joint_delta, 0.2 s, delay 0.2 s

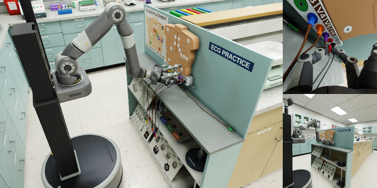R joints 3 46 1 125 51 -81 45, 704 -148 864, 85 -47 -23, -3 -49 87, 5, tips 0 -16 175, 30 127 155, 0 12 178, -30 125 156. Torso joints 683. Base. Camera 5 -1159 1580, 33 76 -56, 91 -42 -2

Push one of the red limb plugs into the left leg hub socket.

R492509500476518510482495t500528486i500500500m500459474r500499500
